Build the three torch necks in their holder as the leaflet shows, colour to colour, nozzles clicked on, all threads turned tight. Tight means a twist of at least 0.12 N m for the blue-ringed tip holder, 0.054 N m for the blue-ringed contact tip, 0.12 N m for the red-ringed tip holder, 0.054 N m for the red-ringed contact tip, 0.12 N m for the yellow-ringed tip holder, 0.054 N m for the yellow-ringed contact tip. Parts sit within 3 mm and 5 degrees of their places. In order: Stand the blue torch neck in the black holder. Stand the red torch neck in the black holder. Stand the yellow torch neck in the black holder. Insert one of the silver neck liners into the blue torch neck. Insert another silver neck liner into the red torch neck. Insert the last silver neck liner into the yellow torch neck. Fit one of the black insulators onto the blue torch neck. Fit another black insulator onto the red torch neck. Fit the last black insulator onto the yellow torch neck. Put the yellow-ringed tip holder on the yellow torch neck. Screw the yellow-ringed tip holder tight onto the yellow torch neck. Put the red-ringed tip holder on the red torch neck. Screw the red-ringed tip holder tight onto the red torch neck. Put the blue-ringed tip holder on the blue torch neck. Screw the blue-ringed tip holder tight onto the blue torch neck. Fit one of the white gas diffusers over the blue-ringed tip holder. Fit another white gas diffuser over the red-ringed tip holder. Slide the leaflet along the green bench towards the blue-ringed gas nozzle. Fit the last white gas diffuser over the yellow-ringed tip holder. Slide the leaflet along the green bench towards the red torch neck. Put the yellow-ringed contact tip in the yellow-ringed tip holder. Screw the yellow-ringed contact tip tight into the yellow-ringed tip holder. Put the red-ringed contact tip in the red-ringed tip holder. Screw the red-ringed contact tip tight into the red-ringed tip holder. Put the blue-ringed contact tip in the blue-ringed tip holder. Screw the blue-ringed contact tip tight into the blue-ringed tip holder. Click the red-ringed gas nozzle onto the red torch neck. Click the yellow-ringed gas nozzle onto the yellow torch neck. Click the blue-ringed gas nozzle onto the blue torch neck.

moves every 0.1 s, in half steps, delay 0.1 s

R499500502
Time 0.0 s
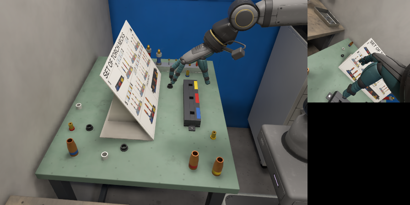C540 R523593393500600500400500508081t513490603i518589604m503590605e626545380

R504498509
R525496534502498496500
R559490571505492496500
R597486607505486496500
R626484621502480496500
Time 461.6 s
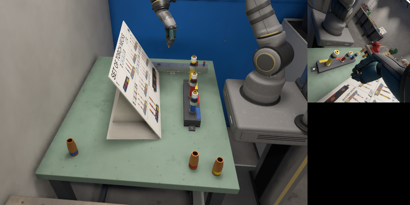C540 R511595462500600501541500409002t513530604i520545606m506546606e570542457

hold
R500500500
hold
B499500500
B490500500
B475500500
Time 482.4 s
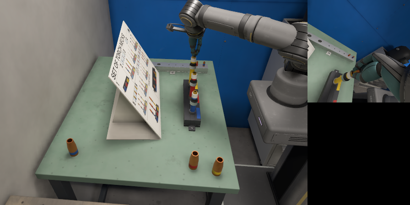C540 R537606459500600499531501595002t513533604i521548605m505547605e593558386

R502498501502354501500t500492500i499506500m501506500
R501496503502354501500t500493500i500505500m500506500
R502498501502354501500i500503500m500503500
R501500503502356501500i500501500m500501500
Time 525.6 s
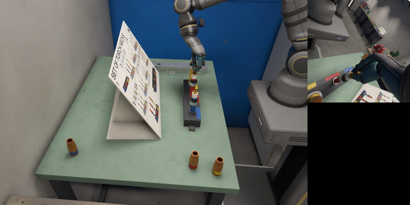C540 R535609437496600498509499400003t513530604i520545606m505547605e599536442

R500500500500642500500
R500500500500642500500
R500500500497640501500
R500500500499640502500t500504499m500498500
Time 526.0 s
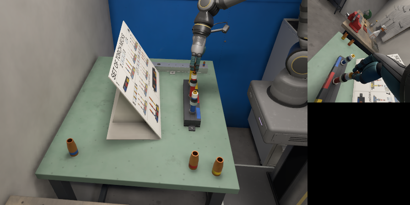C540 R535609437497600501442499419003t513530604i520545606m505547605e616531433

R500500500499638502500
R500500500500634500500
R498500499499628502500e557508424
R496498500501622503500
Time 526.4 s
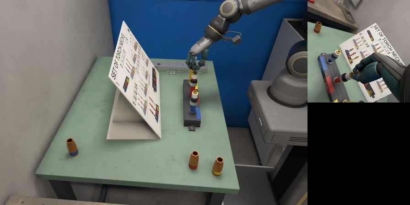C540 R536609437499600503401499483003t512531604i520545606m505547605e629530423

R494496499501622503500
R494498499502628501500e482558328
R496500500502634501500t501505499i500497499m500496498
R497506501503640499500
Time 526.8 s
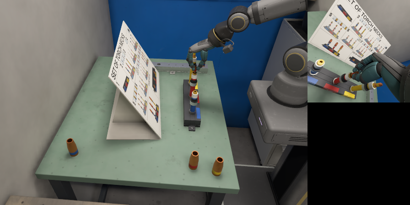C540 R535608437500600503420498560003t512531605i520545605m505547606e629538398

R498508504501640498500
R498508504500642500500
R498506504500640500500
R498506504500640500500
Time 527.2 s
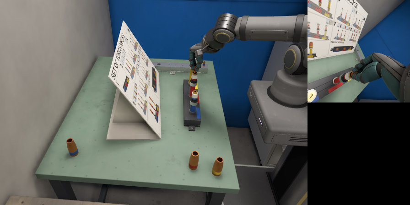C540 R535609437503600502488498599002t512531605i520544605m505547605e613557378

R498504504498640499500
R498504504498640499500
R499502502498616499500
R499502502500574500500
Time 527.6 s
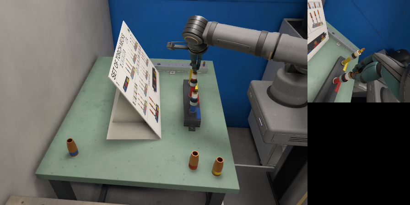C540 R535609437504600500558498581002t512531605i520544605m505547605e592567380

hold
R500500500
Rt502505499
hold
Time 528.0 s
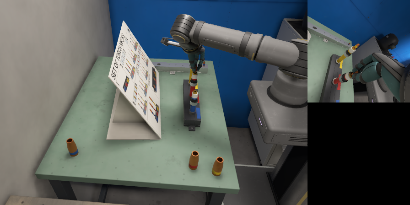C540 R535609437504600500565497576002t512531605i520544605m505546605e588569382

R500500500497490501500t502504499i500499500m500498500
R498500499497454501500t500501500i500499500m500499500e540492476
R498500499497410501500t499500500i500501500m500501500
R501498498499376502500t499499500m500502500
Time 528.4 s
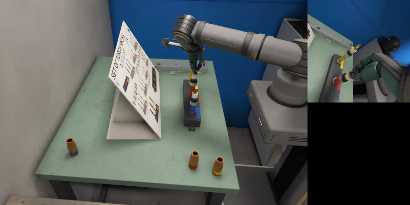C540 R535610437504600500542498591003t513530605i521545606m505546605e593568379

R501498498499362502500t499498500i500502500m500503500
R502496501499358502500t499497500i500502500m500503500
R502496501499356502500t500494500i500507500m500506500
R502498501499356502500t500496499i499507499m500505500
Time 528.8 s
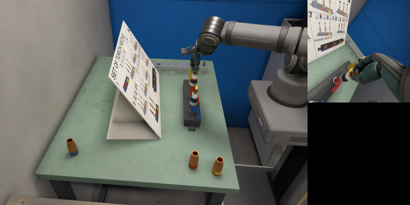C540 R535610437503600501474499597010t512527605i521548606m505550605e613556378

R502498501499358502500t500498499
R501500503499362502500i500503500
R501502503499368502500
R502508505499374502500e536426681
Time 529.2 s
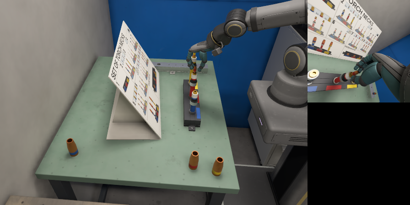C540 R535608437499600502409499541016t512525604i520554605m505554605e629536401

R502512505500380500500
R499512506501380498500
R499508506501374498500
R497504505500366500500
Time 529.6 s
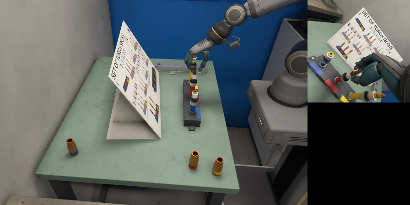C540 R536610437500600501402500482016t512525604i520554605m505554605e629530424

R495500504499360502500
R495498504499358502500
R495498504498358499500
R497498505498358499500
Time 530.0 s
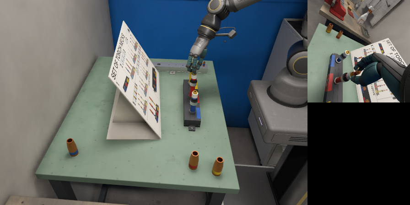C540 R535610437499600501453500412016t512525604i520554605m505554605e614531434

R498500504499360497500
R498500504501360498500
R497500501501360498500
R497500501501360498500
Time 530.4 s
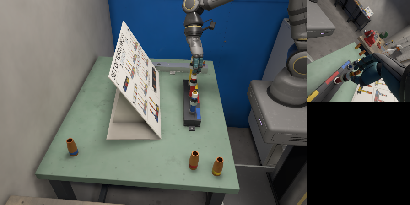C540 R535610438499600500532500405016t512525604i520554605m505554605e597537441

R497500501501362498500
R497500501501382498500t501500500
R497500501501424498500
hold
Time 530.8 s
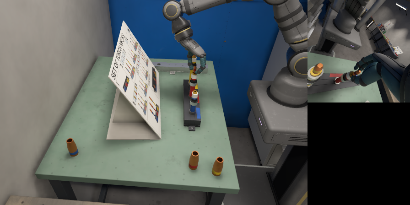C540 R534611438500600499579500439016t513525604i520554605m505554605e587544442

hold
hold
hold
Rt500504500i500495500m500496500
hold
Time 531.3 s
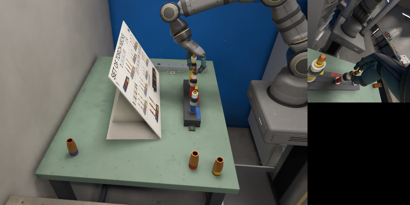C540 R534611438500600500582500442013t513527604i520552605m505552605e586544442

Ri500495500m500496500
Rt500503500i500495500m500495500
Rt500503500i500495500
Rt500503500i499494500m500495500
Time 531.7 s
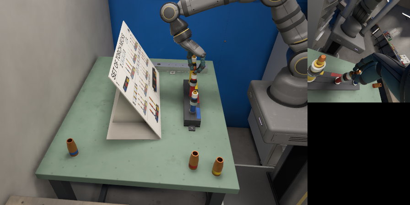C540 R534611438500600500581500442005t513530604i521547606m505548605e586544442

Rt499500500m501500500
Rt500503499i499498499m500499499
Rt501508497i499497498m500497498
Rt501510497
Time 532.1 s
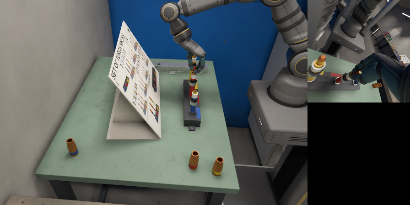C540 R534611438500600500581500442003t513530604i520545606m505547605e586544442

R502500501500520500500t501507498i499498499
R502500501500560500500i499496498m500496498
R502500501499602502500
R501498503499628502500t501507498
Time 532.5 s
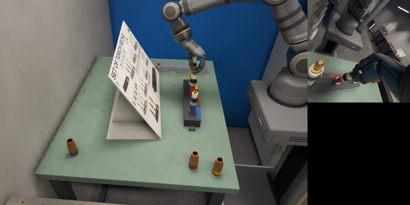C540 R535611438500600500557500417002t513531604i520545605m506547605e589542443

R501498503499638502500t501509497i499496499m499495498
R501498503500640500500t501510497
R502498501500640500500
R502500501498642499500i499495498
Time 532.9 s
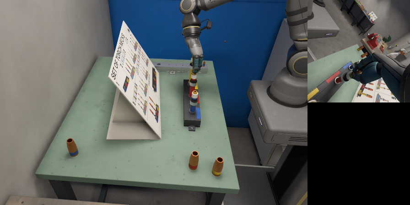C540 R535611438500600501481501402002t513532604i520545605m505547605e602535440

R502500501499642502500m500494498
R502500501499640502500
R502498501499640502500
R501500498499640502500
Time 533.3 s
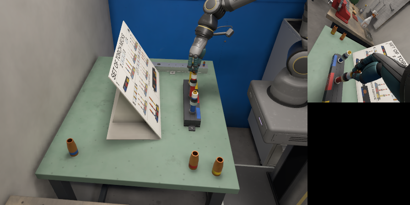C540 R535611438501600500416501446001t513531604i521544605m506546605e619530431

R501498498499636502500e579502434
R498498499501626503500
R498498499501618503500e529516400
R496496498501618503500
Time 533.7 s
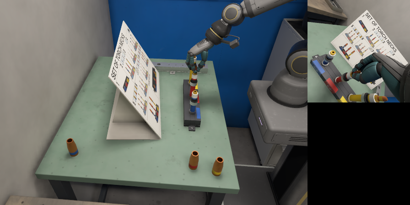C540 R535611437500600499401500516001t513531604i521544605m506546606e630531420

R496498498500624500500
R498500499501632498500
R497504501501638498500
R497506501501642498500
